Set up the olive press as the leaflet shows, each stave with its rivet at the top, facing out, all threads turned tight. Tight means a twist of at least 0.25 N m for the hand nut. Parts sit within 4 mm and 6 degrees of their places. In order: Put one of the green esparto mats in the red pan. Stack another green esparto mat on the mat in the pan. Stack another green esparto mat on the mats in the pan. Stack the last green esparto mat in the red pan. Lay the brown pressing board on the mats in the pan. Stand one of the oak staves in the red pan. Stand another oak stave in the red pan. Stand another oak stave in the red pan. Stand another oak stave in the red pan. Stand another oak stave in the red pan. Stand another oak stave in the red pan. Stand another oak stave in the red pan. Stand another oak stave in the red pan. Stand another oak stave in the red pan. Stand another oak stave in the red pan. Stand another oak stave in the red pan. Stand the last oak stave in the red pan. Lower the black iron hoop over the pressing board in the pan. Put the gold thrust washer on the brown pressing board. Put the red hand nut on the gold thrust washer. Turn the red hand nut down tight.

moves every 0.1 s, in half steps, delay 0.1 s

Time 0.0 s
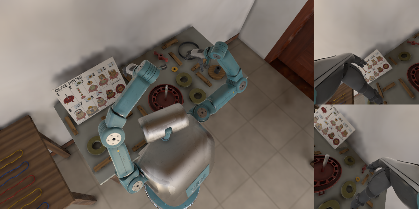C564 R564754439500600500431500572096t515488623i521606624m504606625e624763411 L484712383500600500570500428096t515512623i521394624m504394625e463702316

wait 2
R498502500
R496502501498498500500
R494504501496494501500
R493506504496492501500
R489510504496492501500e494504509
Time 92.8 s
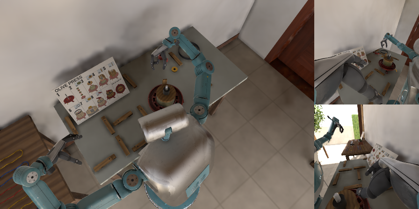C564 R510766440505573432401498490030t515516624i515578626m506544574e580766438 L422736308570571511516500401096t515512623i521394624m504394625e415758240

R416480428502504500500
R415490424504506501500e466492503
R415502424511516502500e478490503
R417512425516526501500e484488501 Le502498498
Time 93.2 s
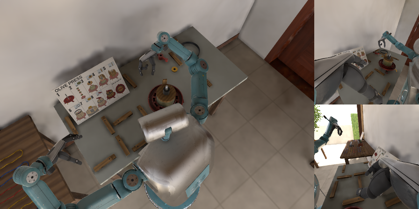C564 R492761424504574433400499492031t515516624i515578626m506544574e571764439 L422736308570571511516500401096t515512623i521394624m504394625e415758240

R419522427522532499500
R424528428524532499500
R426540430524532497500
R427550433524534495500
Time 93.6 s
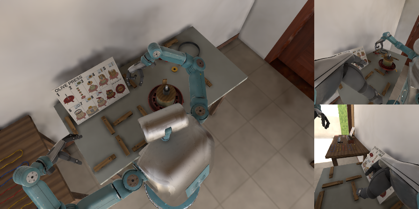C564 R475765409493583445401499512031t515516624i515578626m506544574e566761439 L422736308570571511516500401096t515512623i521394624m504394625e415758239

R429558435524534495500
R432564439524534495500
R437574444523534493500e416474481
R442580449522534489500e407484474
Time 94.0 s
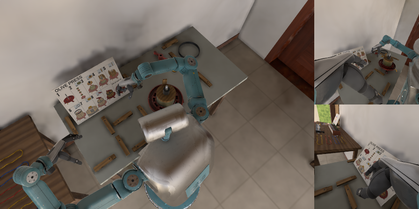C564 R460776396486591462406500535031t515516624i515578626m506544574e552756437 L422736308570571511516500401096t515512623i521394624m504394625e415758239

R449588453522532489500e401492465
R455594458522532487500
R463600467521534485500
R468604474520534486500
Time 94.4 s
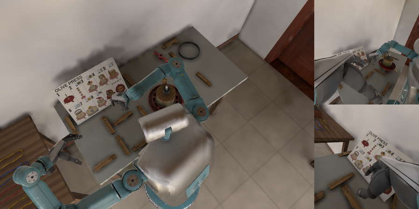C564 R449795386487597480417500555031t515516624i515578626m506544574e532754430 L422736308570571511516500401096t515512623i521394624m504394625e415758239

R475608479517532484500
R482604483517530484500e425536444
R490586490514526487500e443530451
R495562495510518490500
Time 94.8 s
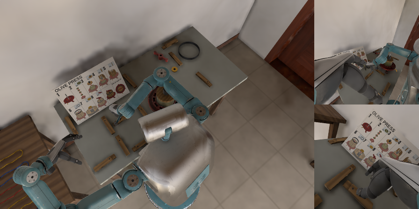C564 R444819381497600496434500575031t515516624i515578626m506544574e511762416 L422736308570571511516500401096t515512623i521394624m504394625e415758239

R500534498505510495500
hold
hold
hold
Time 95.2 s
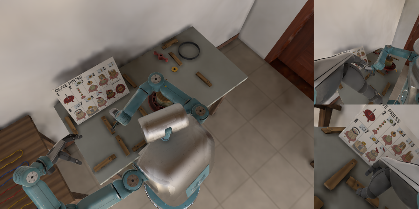C564 R443825381500600500439500579031t515516624i515578626m506544574e509765414 L422736308570571511516500401096t515512623i521394624m504394625e415758239

R498516500t500503500i500498500
R498532500t500507499i500494499m500499499
R498548500500500498500t500503500i500497500m500499500
R498554500t500503500i500497500
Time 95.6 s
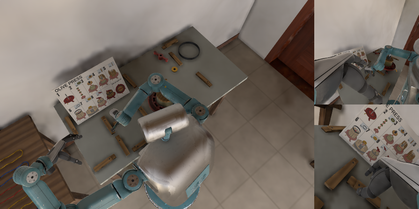C564 R443830381500600500439500579024t515520624i515574625m506544573e508768413 L422736308570571511516500401096t515512623i521394624m504394625e415758239

R500544500t500499500i500501500m500500501
R500526500i500500499e497508496
R500512500t500499500i500501500
hold
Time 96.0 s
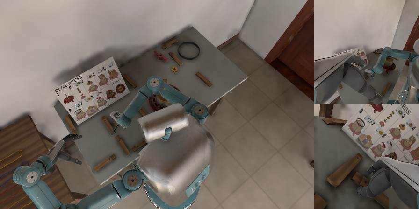C564 R443838381500600500439501579024t515520624i515574625m506543574e508771412 L422736308570571511516500401096t515512623i521394624m504394625e415758239

hold
Rt500502500i500498500
Rt500505500i500495500
Ri500495500
Rt500504500i500495500
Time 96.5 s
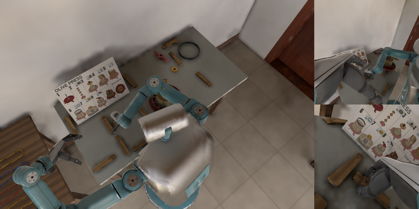C564 R443838381500600500439501579020t515522624i515572625m507543574e508771412 L422736308570571511516500401096t515512623i521394624m504394625e415758239

Rt500503500i500495500
Rt500503500i500495500
Rt500503500i500495500
Rt500504500i500499500
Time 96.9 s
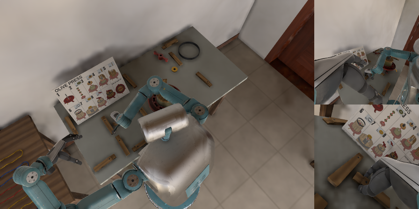C564 R443838381500600500439501579015t515525624i515567626m507543574e508771412 L422736308570571511516500401096t515512623i521394624m504394625e415758239

Rt500502500i500496499m500500499
Rt500504499i500494498m500500497
hold
Rt500506499i501493499m500500497
R500498500i501494499m500500497
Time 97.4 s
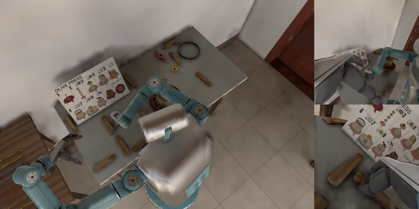C564 R443838381500600500439501579014t515526624i515565625m507543572e508771412 L422736308570571511516500401096t515512623i521394624m504394625e415758239

R502488502m500500497
R505474503m500500497
R509458506
R512446510
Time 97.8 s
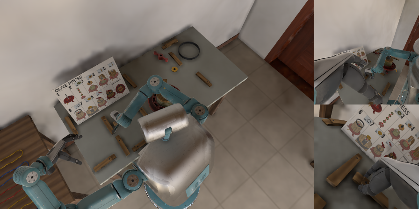C564 R443835381500600500439500579013t515526625i515565626m507544568e508770413 L422736308570571511516500401096t515512623i521394624m504394625e415758239

R517442515
R524446517
R529450523e528464525
R532454524
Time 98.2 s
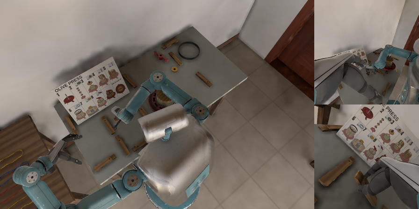C564 R447824384500600500439500579013t515526625i515565626m507544567e512764417 L422736308570571511516500401096t515512623i521394624m504394625e415758239

R527464521
R520476516
R512488510
hold
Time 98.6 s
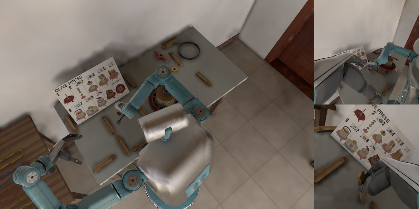C564 R453816389500600500439500579013t515526625i515565625m507544567e519758423 L422736308570571511516500401096t515512623i521394624m504394625e415758239

R500500500
hold
hold
Rt501509498i501492498m500501498
R500498500t501510498i501491498
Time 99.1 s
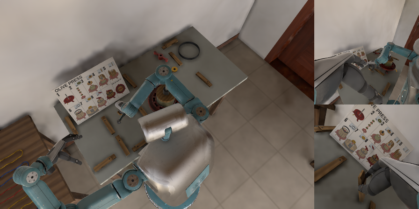C564 R453816389500600500439501579013t515526625i515565625m507544567e519758423 L422736308570571511516500401096t515512623i521394624m504394625e415758239

R500496500m500500497
R500490500m500500497
R497476505500498500500m500501498
R495458515498496502500
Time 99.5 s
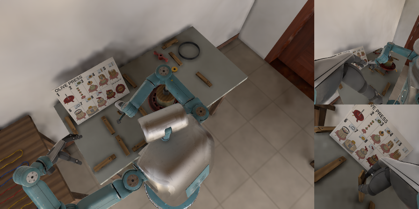C564 R453814389500600500439501579013t515527625i515565626m507544563e519758423 L422736308570571511516500401096t515512623i521394624m504394625e415758239

R490442541495494507500
R487434564492492510500e558474533
R499434582490490512500e576478539
R512436587489488515500
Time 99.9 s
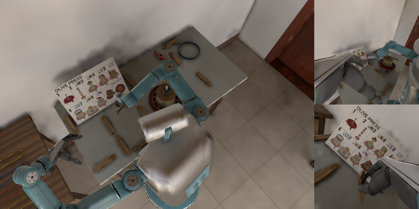C564 R451802399495600495435500576013t515527625i515565626m507545563e526754427 L422736308570571511516500401096t515512623i521394624m504394625e415758239

R531444590486488513500
R545452591488488513500
R557460588488488513500
R566466584488488513500e612514520
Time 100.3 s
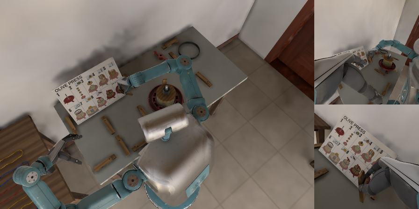C564 R458791418487598486428500570013t515527625i515565626m507545563e546753435 L422736308570570511516500401096t515512623i521394624m504394625e415758239

R574472579486488511500e617514511
R579474576486488511500e611518502
R584478572486488511500e609522494
R590484567488488511500e600524488
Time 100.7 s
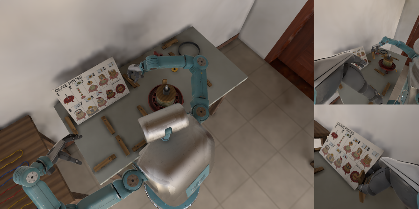C564 R473784434480595475422500563013t515527625i515565626m507545563e570757438 L422736308570571511516500401096t515512623i521394624m504394625e415758239

R593488563488488511500e594520481
R596490558486488509500
R600494551486488509500
R601498544486488509500
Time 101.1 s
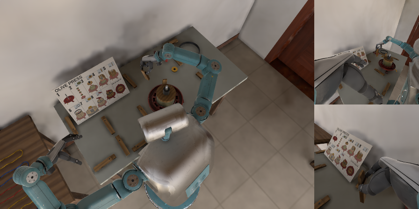C564 R493782446475590464417500556013t515527625i515565626m507545563e590761435 L422736308570571511516500401096t515512623i521394624m504394625e415758239

R603502536486488509500
R608504527485488507500
R609508512485488507500
R605512497485488507500
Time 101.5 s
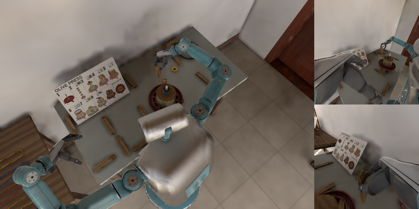C564 R518782453473583451412500548013t515527625i515565626m507545563e608764425 L422736308570570511516500401096t515512623i521394624m504394625e415758239

R597516476485488507500
R581520457485488507500
R544526448489490504500
R512530449
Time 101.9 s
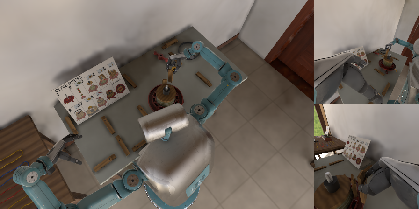C564 R534786447472577442409499542013t515527625i515565626m507545563e618764417 L422736308570571511516500401096t515512623i521394624m504394625e415758239

R493528458
R490520469
R493510485
hold
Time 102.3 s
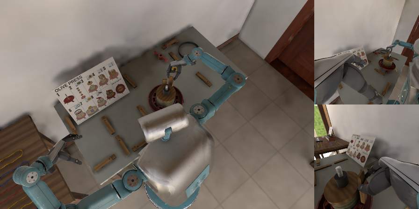C564 R533791439473576441409500541013t515527625i515565626m507545563e623763413 L422736308570571511516500401096t515512623i521394624m504394625e415758239

R500500500498500500500
hold
hold
R500500498
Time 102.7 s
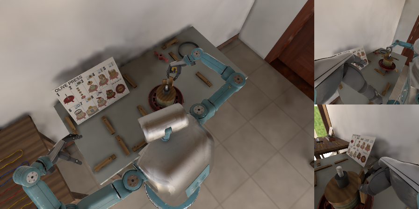C564 R533791438473576440409500541013t515527625i515565626m507545563e623763413 L422736308570571511516500401096t515512623i521394624m504394625e415758239

R500502498498500502500
R499506496496500503500
R501508496496500503500
R502510498
R500512500
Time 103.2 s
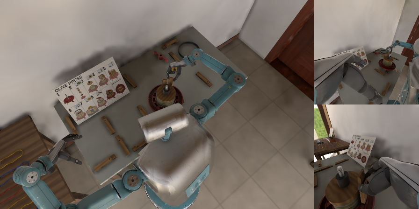C564 R533792438472574439409499541013t515527625i515565626m507545563e623763412 L422736308570571511516500401096t515512623i521394624m504394625e415758239

R500514500
R500512500
R500510500
R500508500
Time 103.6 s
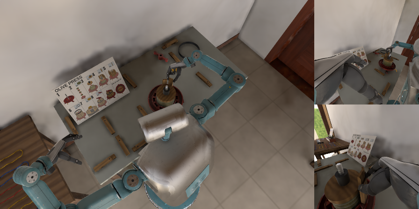C564 R533794438472574439409499541013t515527625i515565626m507545563e623764412 L422736308570571511516500401096t515512623i521394624m504394625e415758239

R500506500
hold
hold
hold
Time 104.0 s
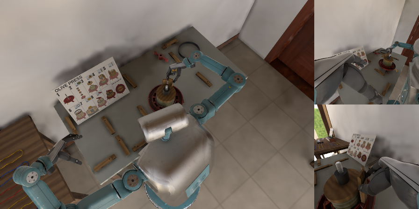C564 R533796438472574439409499541013t515527625i515565626m507545563e623764412 L422736308570571511516500401096t515512623i521394624m504394625e415758239

R500504500
R500506500
R500512500
R500514500
R500512500
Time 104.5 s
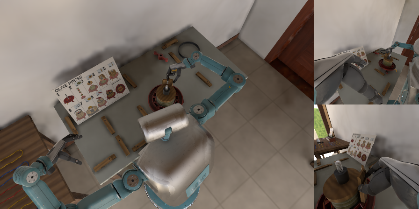C564 R533797438472574439409499541013t515527625i515565626m507545563e623764412 L422736308570571511516500401096t515512623i521394624m504394625e415758239

R500508500t501507498i501493498
R500506500t500503499i500498499
Rt500499500i500501500
Rt500499500i500501500
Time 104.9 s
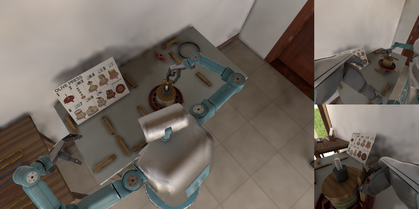C564 R533799438472574439409499541014t515526624i515565626m507545563e623764412 L422736308570571511516500401096t515512623i521394624m504394625e415758239

Rt500498500i500502500
Rt500498500i500502500
Rt500496500i500505500m500499502
Rt500497500i500504500m500499505
Rt500499500i500502500m500498507
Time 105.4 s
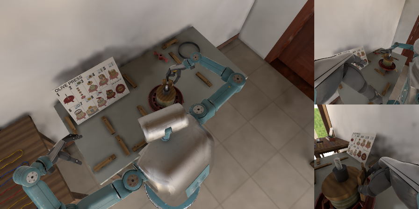C564 R533799438472574439409499541020t515523624i515570626m507545564e623764412 L422736308570571511516500401096t515512623i521394624m504394625e415758239

Rm499499507
Rm499500506
Rm500500502
Rm500500502
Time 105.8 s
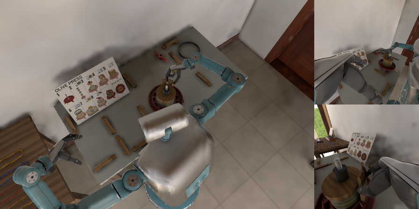C564 R533799438472574439409499541020t515522624i515571626m506543573e623764412 L422736308570571511516500401096t515512623i521394624m504394625e415758239

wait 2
R504496507
R507490515
R511484522
R512478528
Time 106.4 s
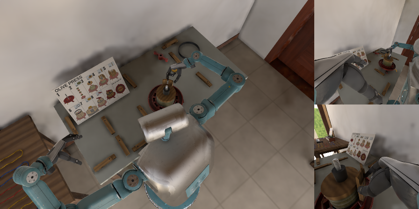C564 R534797440472574439409499541020t515522624i515571626m506543574e623764413 L422736308570571511516500401096t515512623i521394624m504394625e415758239

R512464528
R512456526t500498500i500502500
R510462520t500493500i500507500
R507474513
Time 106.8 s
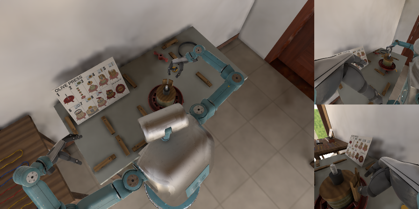C564 R537790445472574439409499541022t514521624i515573626m506543574e621764414 L422736308570571511516500401096t515512623i521394624m504394625e415758239

R502486508t501495500
hold
R500500500
hold
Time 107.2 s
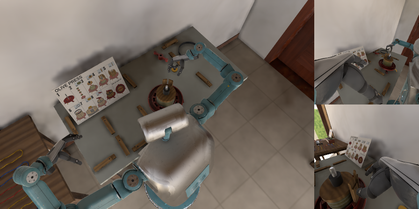C564 R537788447472574439409499541030t515515624i515578626m506543574e620764415 L422736308570571511516500401096t515512623i521394624m504394625e415758239

hold
B499497502
B498487510
B496474520
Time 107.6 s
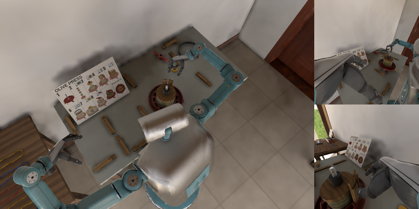C564 R537788447472574439408499540030t515515624i515578626m506543574e621764415 L423736308570570512516500401096t515512623i521394624m504394625e416758239

B493461529
B491451537
B491444543
B491441545
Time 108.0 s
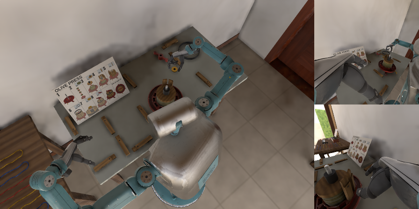C564 R538788456479574436405499531030t515515624i515578626m506543574e624764431 L438736307568570518526500403096t515512623i521394624m504394625e434758238

B491441545
B491444543
B492450539
B493459532
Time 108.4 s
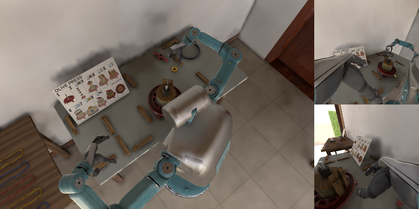C564 R538788470487574434402499518030t515515624i515578626m506543574e626764456 L459736308565571528539500408096t515512623i521394624m504394625e465758239

B495470523
B497484512
hold
hold
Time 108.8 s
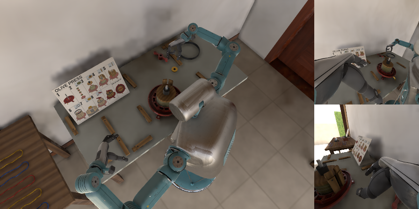C564 R537788476491574433401499512030t515515624i515578626m506543574e625764470 L468736310563571531544500410096t515512623i521394624m504394625e481758242

hold
hold
hold
hold
